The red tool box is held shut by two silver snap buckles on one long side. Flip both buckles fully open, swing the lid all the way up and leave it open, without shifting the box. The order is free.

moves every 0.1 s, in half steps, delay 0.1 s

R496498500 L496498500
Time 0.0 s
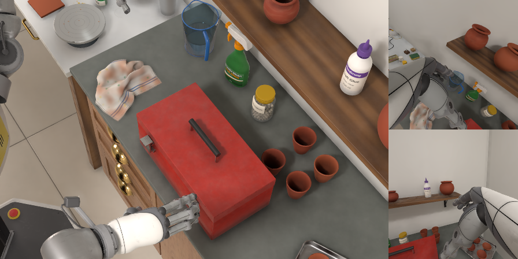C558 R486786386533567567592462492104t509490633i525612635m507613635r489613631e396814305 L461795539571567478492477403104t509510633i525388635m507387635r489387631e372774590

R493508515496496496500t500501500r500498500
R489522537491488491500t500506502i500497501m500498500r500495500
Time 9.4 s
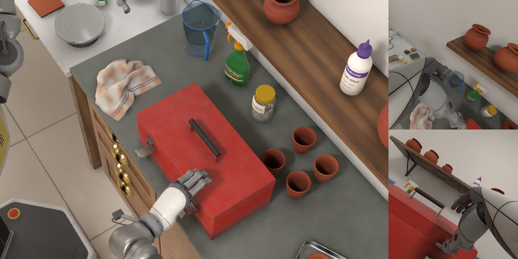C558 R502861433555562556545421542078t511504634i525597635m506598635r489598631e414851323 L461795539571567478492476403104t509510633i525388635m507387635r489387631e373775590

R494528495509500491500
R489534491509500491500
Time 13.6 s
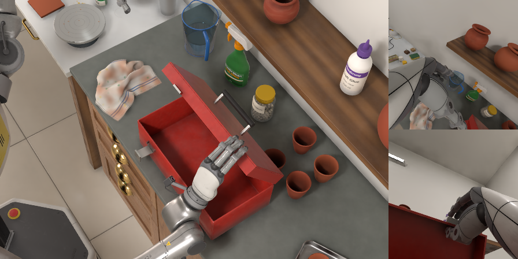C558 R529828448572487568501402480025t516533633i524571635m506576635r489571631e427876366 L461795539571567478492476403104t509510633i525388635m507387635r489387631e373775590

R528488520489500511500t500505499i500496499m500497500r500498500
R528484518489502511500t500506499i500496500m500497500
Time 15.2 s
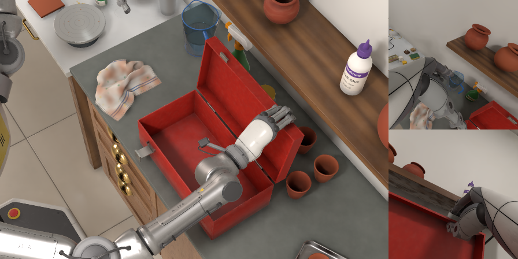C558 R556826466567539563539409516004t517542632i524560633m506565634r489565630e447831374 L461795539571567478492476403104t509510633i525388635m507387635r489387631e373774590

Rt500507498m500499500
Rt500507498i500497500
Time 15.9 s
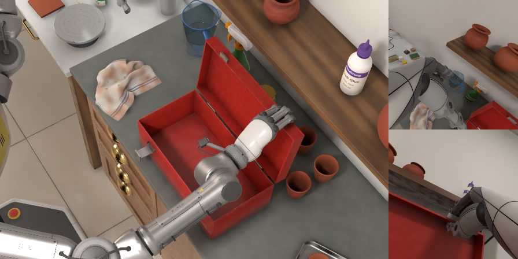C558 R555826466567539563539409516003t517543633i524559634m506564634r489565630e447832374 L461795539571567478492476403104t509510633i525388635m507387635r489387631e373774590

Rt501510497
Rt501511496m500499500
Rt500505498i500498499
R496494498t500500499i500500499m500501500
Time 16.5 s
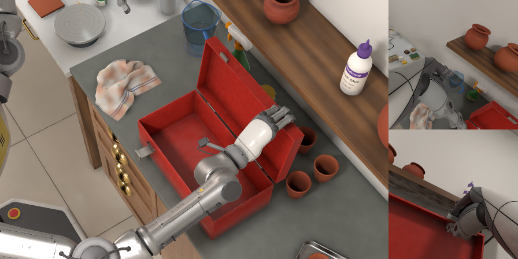C558 R555825466567539563538409516005t517540633i524559634m506563634r489565630e447832373 L461795539571567478492476403104t509510633i525388635m507387635r489387631e373774590

Rt500501500i500502501m500502500r500502500
Rt500501499i500501500m500502500r500502500
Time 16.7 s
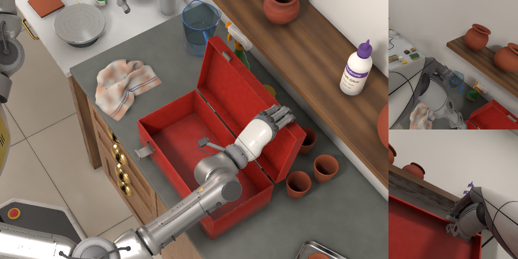C558 R555825466567539563538409516008t517539634i524561635m506565634r489567630e447831374 L461795539571567478492476403104t509510633i525388635m507387635r489387631e373774590

Rt499496499i500506500m500505500r500505500
Rt498490500i500512500m500509501r500509501
Rt497485500i500515500m500512501r500511501
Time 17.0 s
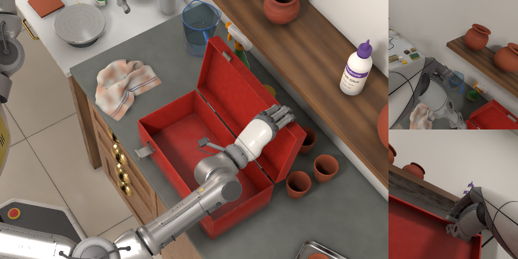C558 R555825466567539563538409516013t516537633i524564635m506568634r489570631e447831373 L461795539571567478492476403104t509510633i525388635m507387635r489387631e373774590

Rt498486501i501513501m500513501r500512500
Rt498488501i501511501m500512501r500512500
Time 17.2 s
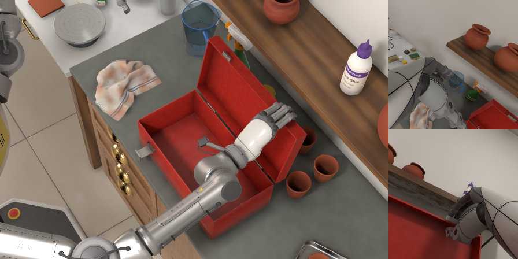C558 R555825466567539563538409516027t515530633i524573635m506574635r489575631e447831373 L461795539571567478492476403104t509510633i525388635m507387635r489387631e373774590

Rt499491500i500509500m500509500r500509500
Rt499495500r500504500
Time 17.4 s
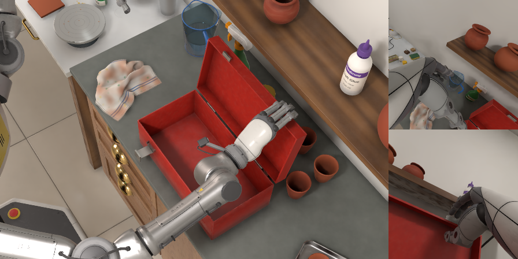C558 R555825466567539563538409516044t514521634i525580635m506582635r489583631e447831373 L461795539571567478492476403104t509510633i525388635m507387635r489387631e373774590

Rm500501500
Rr500499500
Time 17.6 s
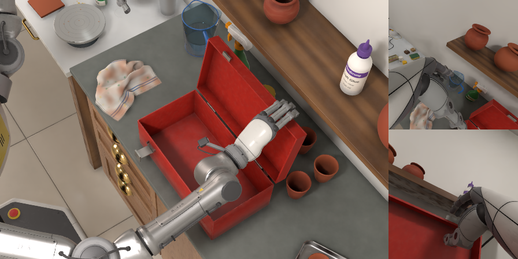C558 R555825466567539563538409516053t513517634i525585635m506586635r489587631e447831373 L461795539571567478492476403104t509510633i525388635m507387635r489387631e373774590

hold
R496496498e503488506
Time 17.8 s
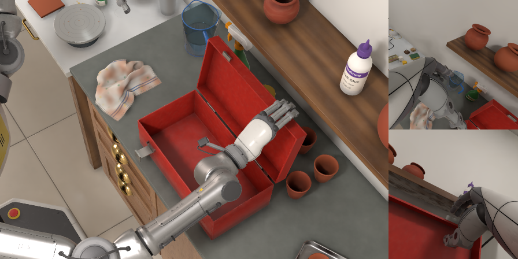C558 R555825466567539563538409516054t513516634i524586635m506586635r489587631e447831373 L461795539571567478492476403104t509510633i525388635m507387635r489387631e373774590

R496494498
R496492496
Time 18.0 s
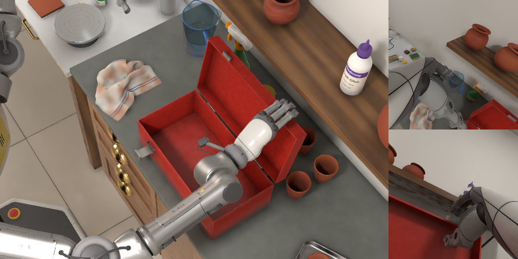C558 R555825466567539563538409516054t513516634i524586635m506586635r489587631e447830374 L461795539571567478492476403104t509510633i525388635m507387635r489387631e373774590

R494494495
R489492491
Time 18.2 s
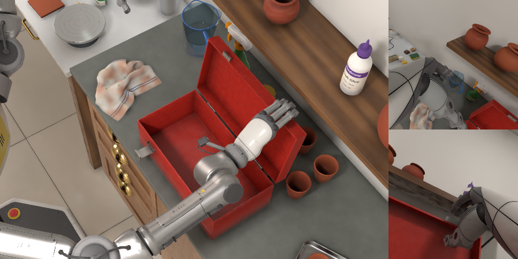C558 R555824466567539563538409516054t513516634i524586635m506586635r489586631e447830373 L461795539571567478492476403104t509510633i525388635m507387635r489387631e373774590

R481492484
R467490471498500502500
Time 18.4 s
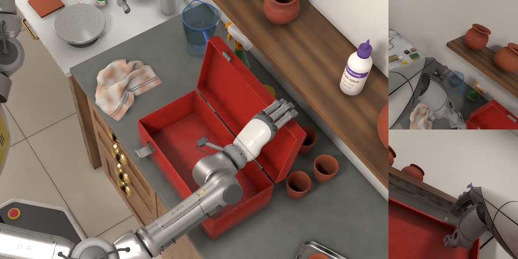C558 R554824465567539563538409516054t513516634i524586635m506586635r489586631e447830372 L461795539571567478492476403104t509510633i525388635m507387635r489387631e373774590

R452488458496500504500
R439486445493498507500
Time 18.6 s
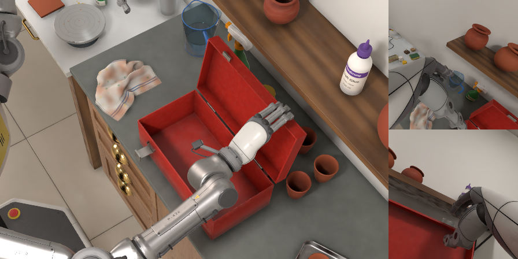C558 R550823461567541562540410517054t513516634i524586635m506586635r489586631e446832368 L461795539571567478492476403104t509510633i525388635m507387635r489387631e373774590

R430484438491498511500
R426482434489498513500
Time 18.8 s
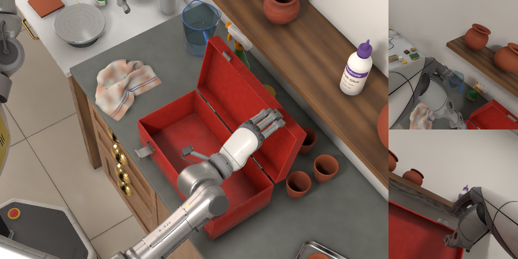C558 R544822455566545561542411520054t513516634i524586635m506586635r489586631e443834359 L461795539571567478492476403104t509510633i525388635m507387635r489387631e372774590

R426484436489498513500
R435484443489498511500
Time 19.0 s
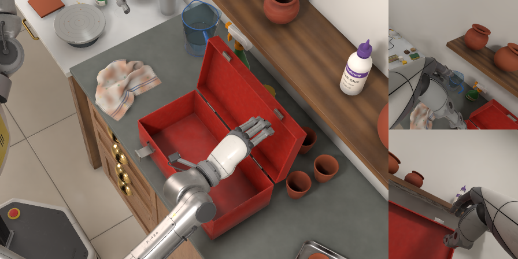C558 R536820447563550559546414523054t513516634i524586635m506586635r489586631e439832349 L461795539571567478492476403104t509510633i525388635m507387635r489387631e372774590

R448486456491498511500
R465490471493500509500
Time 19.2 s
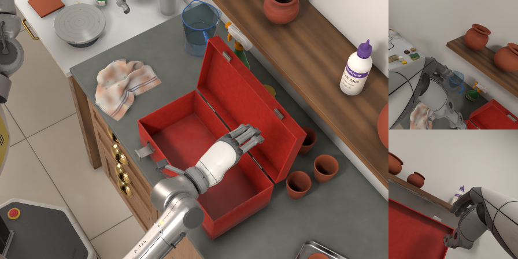C558 R530819442561554557549417526054t513516634i524586635m506586635r489586631e435828341 L460795539571567478492476403104t509510633i525388635m507387635r489387631e372774590

R483496487
hold
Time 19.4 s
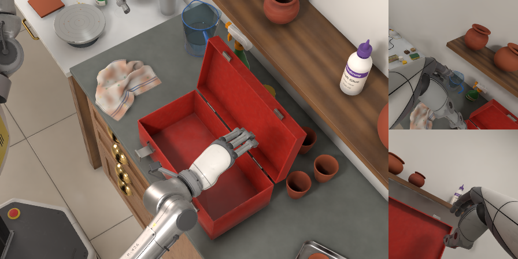C558 R527818439560557556551419528054t513516634i524586635m506586635r489586631e432824336 L461795539571567478492476403104t509510633i525388635m507387635r489387631e372774590

hold
hold
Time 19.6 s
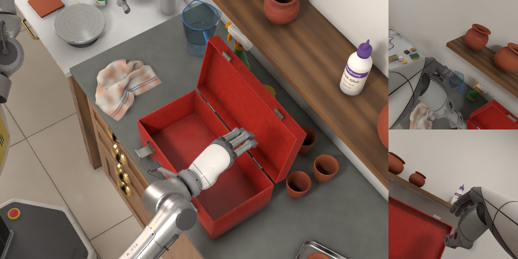C558 R527818439560557556551419528054t513516634i524586635m506586635r489586631e432823336 L461795539571567478492476403104t509510633i525388635m507387635r489387631e372774590

R496498496
hold
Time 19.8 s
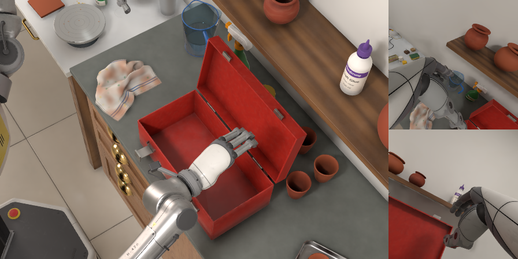C558 R527818439560557556551419528054t513516634i524586635m506586635r489586631e432823336 L461795539571567478492476403104t509510633i525388635m507387635r489387631e373774590

hold
hold
